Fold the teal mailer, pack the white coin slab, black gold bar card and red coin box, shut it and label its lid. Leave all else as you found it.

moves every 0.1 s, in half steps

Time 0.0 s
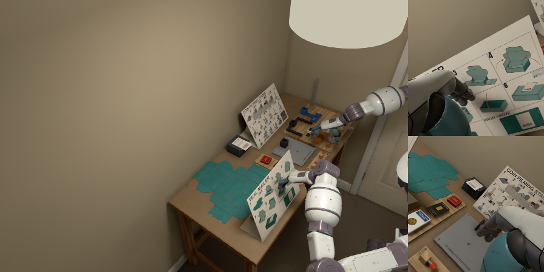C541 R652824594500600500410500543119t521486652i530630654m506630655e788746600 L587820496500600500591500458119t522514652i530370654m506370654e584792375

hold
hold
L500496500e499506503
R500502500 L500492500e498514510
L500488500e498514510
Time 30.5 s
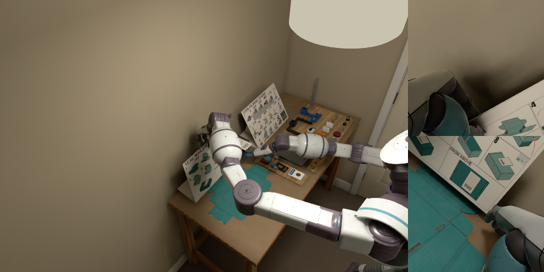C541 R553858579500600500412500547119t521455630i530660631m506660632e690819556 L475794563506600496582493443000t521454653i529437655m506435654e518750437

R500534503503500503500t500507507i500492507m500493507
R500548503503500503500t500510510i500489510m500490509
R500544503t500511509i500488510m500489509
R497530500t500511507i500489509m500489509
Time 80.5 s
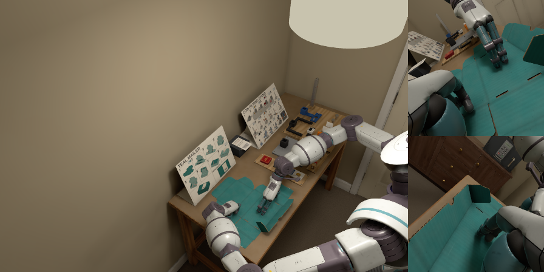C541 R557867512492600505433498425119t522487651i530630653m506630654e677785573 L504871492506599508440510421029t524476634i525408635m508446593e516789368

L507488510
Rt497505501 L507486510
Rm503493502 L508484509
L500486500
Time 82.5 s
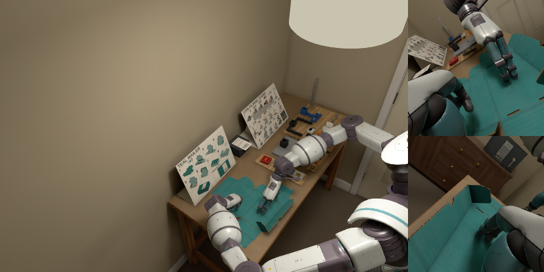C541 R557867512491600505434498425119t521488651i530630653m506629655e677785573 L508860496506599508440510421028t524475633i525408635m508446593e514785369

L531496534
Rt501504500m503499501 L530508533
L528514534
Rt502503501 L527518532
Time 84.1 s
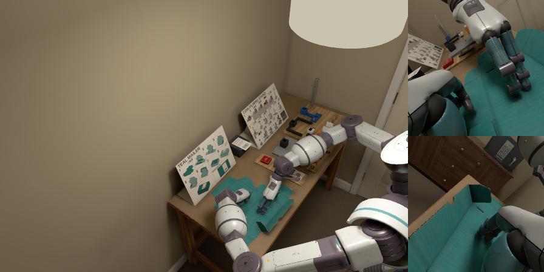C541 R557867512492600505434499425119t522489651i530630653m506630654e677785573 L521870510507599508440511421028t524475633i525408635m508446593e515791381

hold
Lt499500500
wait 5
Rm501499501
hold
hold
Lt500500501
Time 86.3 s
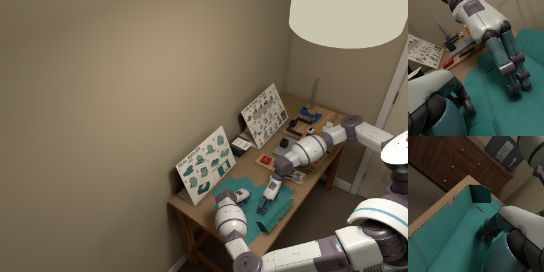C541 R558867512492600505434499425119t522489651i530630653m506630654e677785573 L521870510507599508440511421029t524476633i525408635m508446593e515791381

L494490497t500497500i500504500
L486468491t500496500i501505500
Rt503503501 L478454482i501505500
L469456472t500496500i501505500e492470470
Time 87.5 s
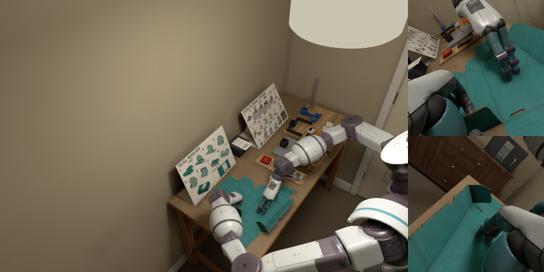C541 R557867512492600505434499425119t522489651i530630653m506630655e677785573 L509865500500600500440500420009t524464634i527425635m508446593e513785376

Lt500496500i500505500
Lt501496500i501505500
Rm501501501 Lt501496500i501505500
Rt503502501 Lt500496500i500505500
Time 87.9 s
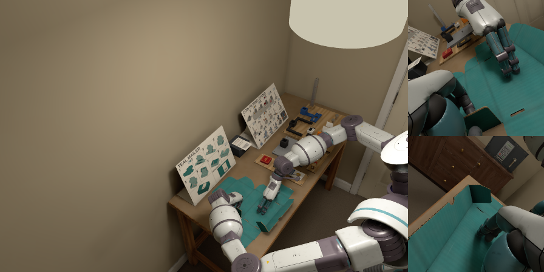C541 R557867512492600505434499424119t522489651i530630653m506630655e677785573 L509865500500600500440500420001t524460634i528431636m509446593e513785376

Lt500495500i500505500
Lt500495500i500503500
Lt500495500
Rt504502500 Lt500500499
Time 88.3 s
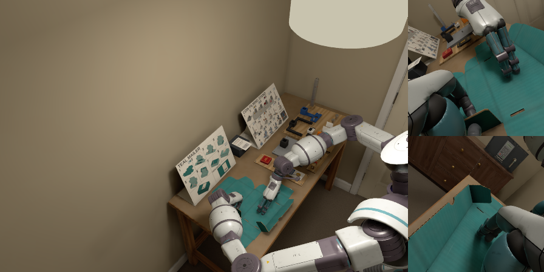C541 R557867512492600505434499424119t522489651i530630653m506630655e677785573 L509865500500600500440500420000t524455634i528434636m509446593e513785376

Lt500497497i501504497m500500499
Rm502501500 Lt501493496i502508495m500501496
Lt501490495i502510494
Lm500500496
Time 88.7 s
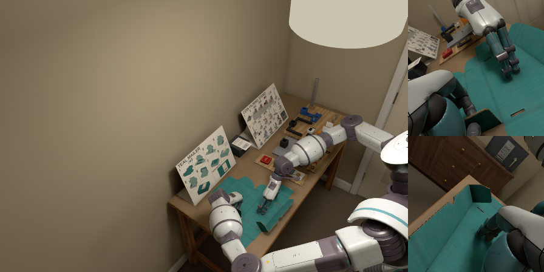C541 R557867512492600506435499424119t522489651i530630653m506631654e677785573 L509866500500600500440500420000t524454633i528435635m509447590e513785377

Li502510495m500500496
Lm500500496
Rm502500502 L499500499501500501500m500500496
L502496496503500503500i499509494m500500496
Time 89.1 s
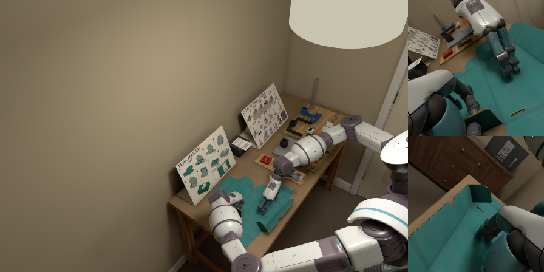C541 R557867512492600506435499424119t523489651i530630653m506631654e677785573 L509865500499600501440500420000t525454633i532436635m509446584e513785376

L506494492504500507500
Rm501500501 L511490488507500510500t501491496m500500496
L514488482509500513500
L518488478511500515500e501480453
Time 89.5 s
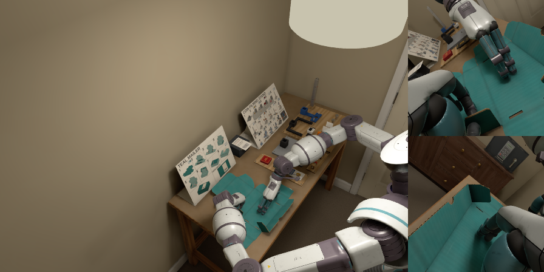C541 R557867512492600505435499424119t522489651i530630653m508631654e677785573 L511863498492600506440500420000t524454633i529436636m509446580e514784370

L521490478512500516500i501510494m500498498
Rt504502501m498500501 L525494477512502516500
L527498476512502516500t502490496i501511493
L528504475512500516500
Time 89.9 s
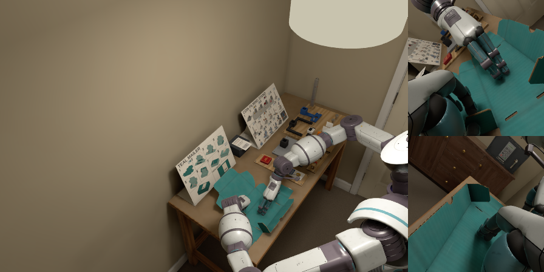C541 R558867512492600505436499423119t522489651i530630653m508631654e677785573 L515862494480597514440500420000t523454633i529436636m509444579e514780361

Rm496499501 L530512476513500515500
L528520474511500515500
L525526474511502515500
Rm496499501 L521532478511502515500
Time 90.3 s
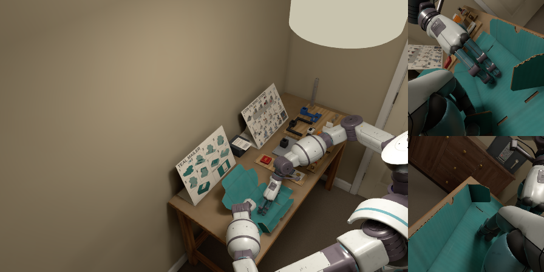C541 R558867511492600505436499423119t521489651i530630653m507631654e677785572 L520862490470593523440500420000t522454633i528436635m509444579e516780353

Rm496499502 L518536481509502513500
L515538484508500512500
Rm497498502 L511538488
L506538492503500503500
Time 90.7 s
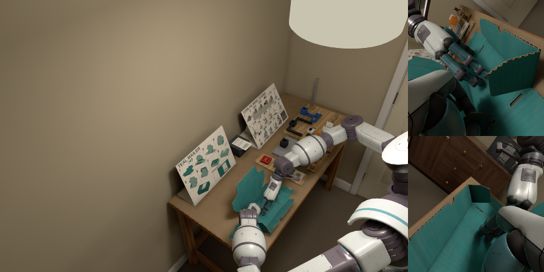C541 R558867511491600505436498423119t520490651i530630653m505631655e677785573 L523865488464589527440500420000t523454633i528436635m509444578e519781348

L500532497
hold
L490518504497500497500
Rm498498500 L484506509496500496500
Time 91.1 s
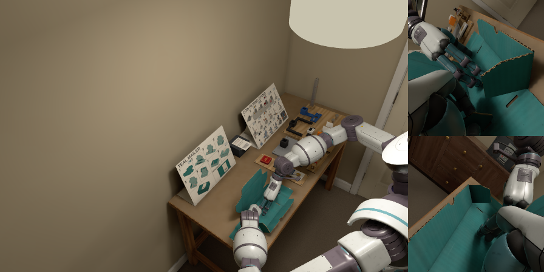C541 R558867511491600505436498423119t520489651i530630653m505631655e677786572 L524866487464589528440500420000t523455633i528436635m509444577e519782347

L477494516492500491500e488486522
L471486521488500487500
L466484525487500482500
L468488527485500481500
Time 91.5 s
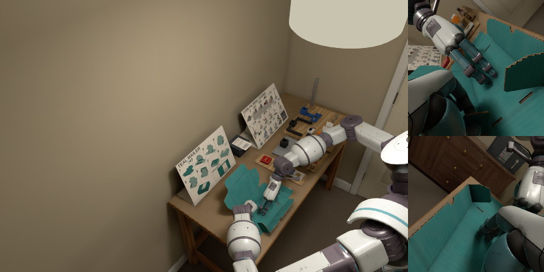C541 R558867511492600505436499423119t521489651i530630653m506631654e676785573 L520863490473594521440500420000t524454633i528436635m509444578e516779352

L475490523488500484500
Rm497498502 L485492513
Rm498498502
hold
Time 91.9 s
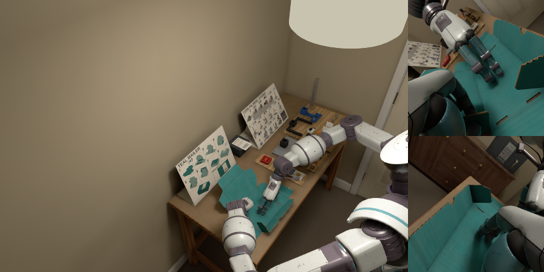C541 R558867512492600505436499423119t522489651i530630653m505630654e677785573 L517863493478596517440500420000t524454634i528436636m509444578e515780357

hold
hold
hold
Lt501490494
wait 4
Rm499498502
hold
hold
hold
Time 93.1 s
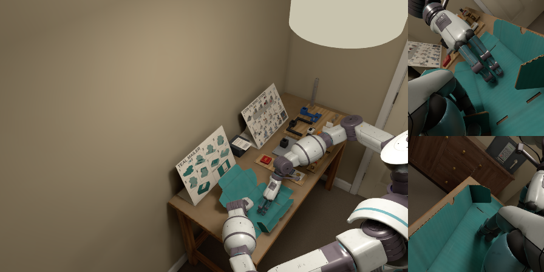C541 R557867512492600505436498423119t522489651i530630653m506630655e677785573 L517863492478596517440500420000t524454634i528436636m509444578e515780357

hold
Rm499498501
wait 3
Lt500495497i501506496
Lt500499500i500501500
Lt500501500i500499500
Rm499498501 Li500499500
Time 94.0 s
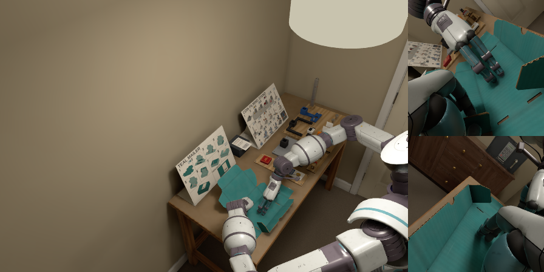C541 R557867512492600505436499424119t522489651i530630653m506630655e677785573 L517862492477596517440500420000t524455635i528435637m509444578e515779357

Lt500501499
Li500499500
Lt500505499i499495499m500500501
Lt501509499i499488499m500501506
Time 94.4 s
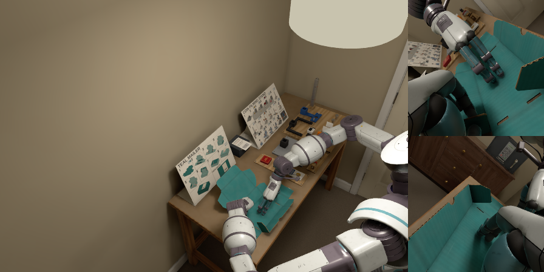C541 R558867512492600505436499424119t522489651i530630653m505630654e677785573 L517862492477596517440500420000t523458634i527431636m509444579e515779357

Lt501510500i499487499m500502509
Lt501510501i499488500m500501510
Lt500509501i499490500m500499508
Rm500498501 Lt500505500i499494500m500498508
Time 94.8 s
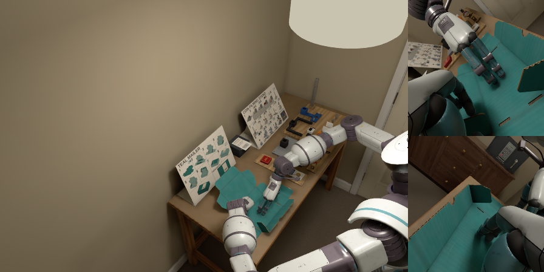C541 R558867512492600505436499424119t521489651i530630653m505631654e677785573 L518861493477596517440500420019t524470634i526416635m509445587e515779357

Lt500501499m500499507
Lm500499508
Lt500498500m500499508
Lt500499500m499500508
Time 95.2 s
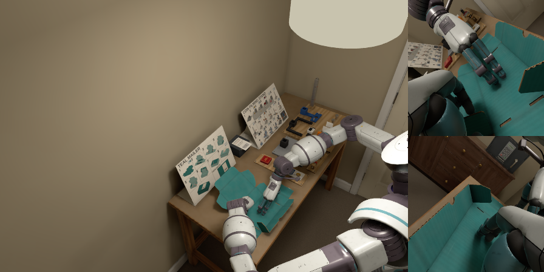C541 R558867512492600505435499424119t521489651i530630653m505631654e676785573 L518860493477596518440500420020t524470633i525415635m509444592e515779357

R503504503502504496500 L506504486495496494500m499501507
R503462500502508496500e501470510 L525482462488488484500m499501506
R497436494499518496500e501458513 L524468446484478474500m500501505
R491432484500528497500t497497501m501499500e497462508 L504466445486472472500m500501503
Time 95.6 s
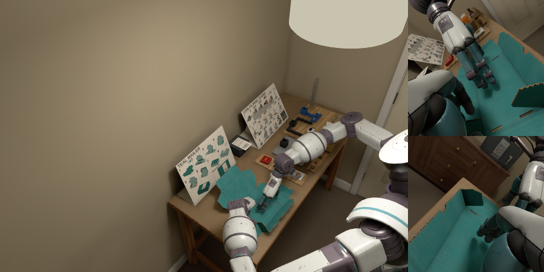C541 R557861512493600506431500427118t526491652i530630653m505629655e677781574 L521857487485598510446501416019t524469633i525414635m508446599e515776352

R496464474499536496500t496496500m501501499 L484476450486470472500m500501499
R494480473499540496500 L473486455489470473500m500501497
R491482475499542496500 L467488460489470473500
R491484475500540497500t499499500 L465492459489470473500m500501497
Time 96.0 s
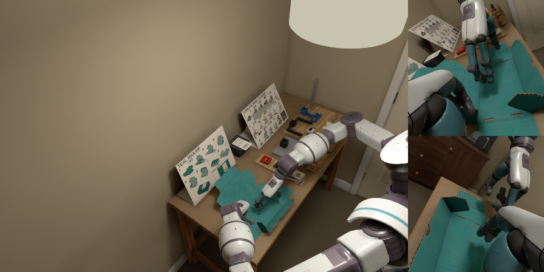C541 R556854506499600506413502451119t522487652i530630653m506630654e676780574 L517852476505600500468501405018t524469633i525414635m508447597e517772345

R493482477500540497500 L469494463491472473500m500499496
R495482477500540497500 L474498472494474470500
R498486477500540497500 L478502482500474467500
R502492482499540499500e485524489 L481508488502476466500e505504490
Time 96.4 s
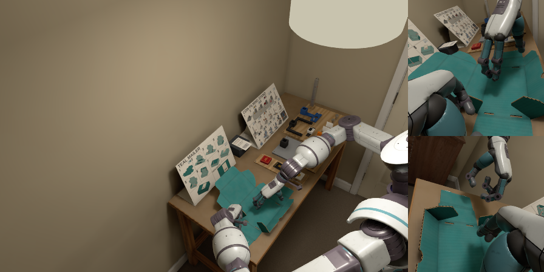C541 R555850502502600506403504477119t521486652i530630653m506630654e673785572 L513851471526597500486504401019t524469633i525414635m508446593e519772341

R505498487497540497500e489524491 L479510489505476466500e505504490
R510502491497540497500e492526488 L481510491505476466500
R512502489497540497500e491528487 L481508491505476466500
R512500489499540499500e489526485 L482510489505476466500
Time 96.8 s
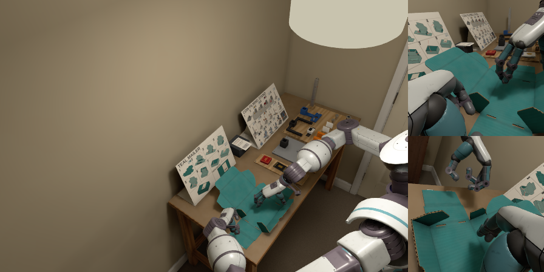C541 R557850500505600503400505502119t521486652i530630653m506630654e672789570 L510852470545589507502507400019t524469633i525414635m508446593e520773339

R512502489497540497500e487526485 L482510489505476466500
R512500489499540496500 L482512489505476466500
R513504491499540496500 L482512489505476466500
R513504488499538496500 L483512491505476466500
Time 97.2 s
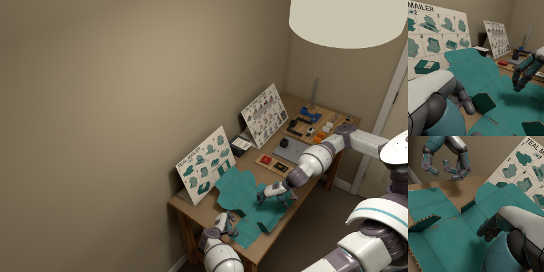C541 R559850498507600499405507530119t521486652i530630653m506630654e669795567 L507853468562576519520508402019t524469633i525414635m508446593e521776337

R513502491497538497500 L485510489505476466500
R513502491497540497500 L485510489505476466500
R513502491499540496500e474522480 L486512488505476466500e516530488
R512502489499540496500e470520479 L485512489505476466500e522542486
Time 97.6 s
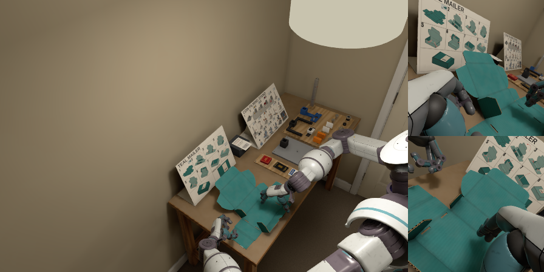C541 R562850496507600494419509557119t521486652i530630653m506630654e666800563 L504854466574558534539503408019t524469633i525414635m508446593e524780335

R509500492499530496500 L489512491503482473500e520538487
R505502493500516497500 L495508494502490485500
L500500500
hold
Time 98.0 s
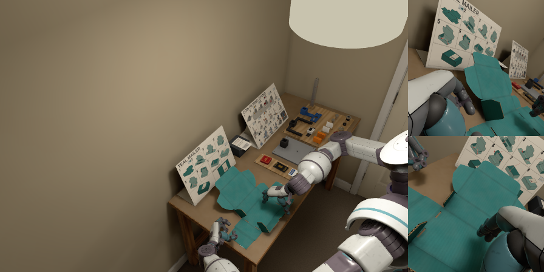C541 R563850495508599493425510566119t521486652i530630653m506630654e663803561 L503855466577550540546500411019t524469633i525414635m508446593e526785333

hold
hold
hold
R501500499 L501500499
L504500499
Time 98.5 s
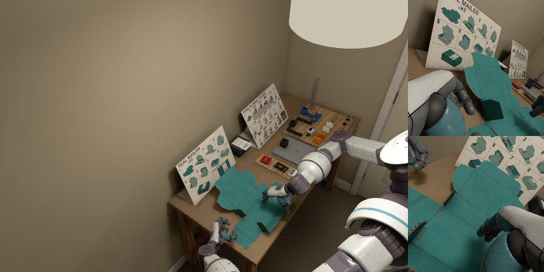C541 R563850495508599493425510566119t521486652i530630653m506630654e663802561 L503855466577550539545500411019t524469633i525414635m508446593e526785333

hold
R500500500
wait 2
Lt500501501i499497501m500500501
Lt500512511i499482506m500496512
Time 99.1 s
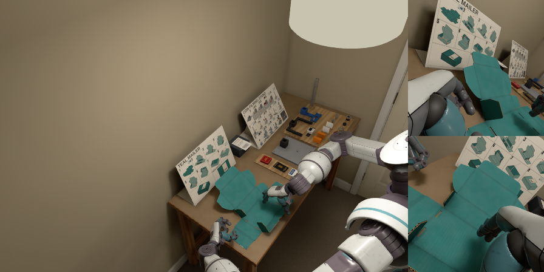C541 R563850495508599493425510566119t521486652i530630653m506630654e663802561 L504855466577550539545500411019t524469633i525414635m508446593e526785333

Lt500537517i500464506m498470538
Lt497559507i503441498m497425545
Lt496561488i505449493m498410528
Lt496541482i505463489m500429504
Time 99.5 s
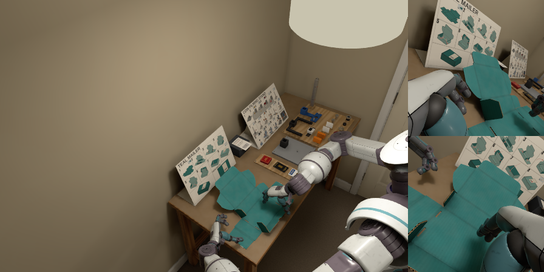C541 R563850495508599493425510566119t521486652i530630653m506630654e663802561 L504855466577550539545500411119t522525646i527357638m505381642e526785333

Lt497519485i503483492m501465493
Lt500506493m500482493
Lm500490495
hold
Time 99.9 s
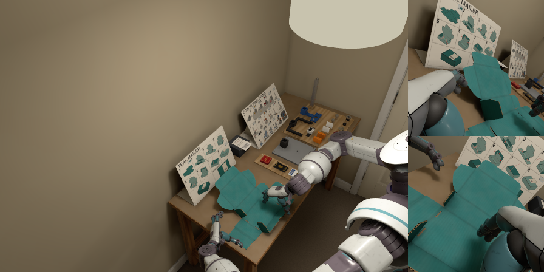C541 R563850495508599493425510566119t521486652i530630653m506630654e663802561 L504855466577550539545500411119t521544631i530340631m506342633e526785333

R500516500 L497506508500502497500t501500499
R501548501500502500500 L487518525503502492500e500542533
R503572503500504500500 L481530542506502489500e504570553
R503572503 L476536548506502486500e508582563
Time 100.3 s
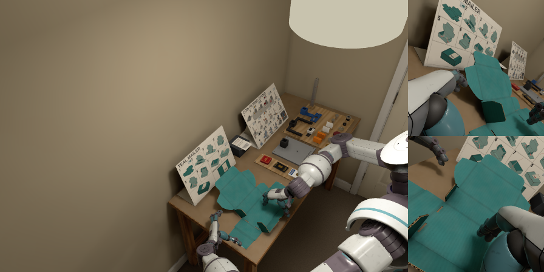C541 R564858495508599493426511566119t521486652i530630653m506630654e664806559 L502858470580546539544500410119t521544630i530340631m506340631e527793339

R499554501 L479526543506502489500e509564557
R501546499 L490518522e505536533
R501532499
hold
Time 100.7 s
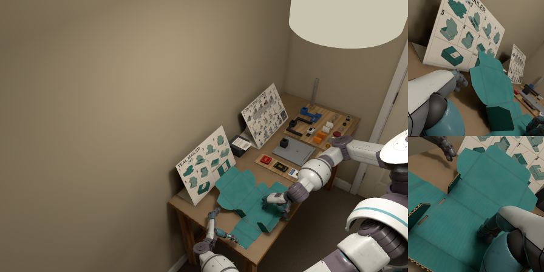C541 R563865495507600494426509567119t521486652i530630653m506629653e666809558 L500861475582540540543500410119t521544630i530340631m506340631e528801347

Rm500502501
hold
Rm500501502
hold
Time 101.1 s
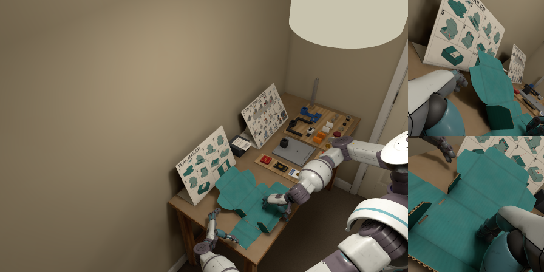C541 R563866495505600496426506567119t521486652i530630653m506629653e666810558 L500861475582541540544500410119t521544630i530340631m506340631e528801346

Rm500502502
hold
L494498503
Rm500502502
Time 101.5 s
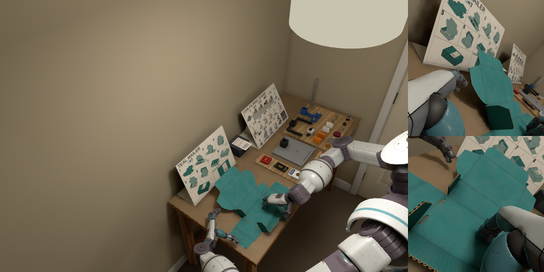C541 R564866495505600496426506567119t521486652i530630653m506629654e666810558 L500861475582541540544500410119t521544630i530340631m506340631e528801346

L497500503
Rm500503501
R501518501
Rt501505501
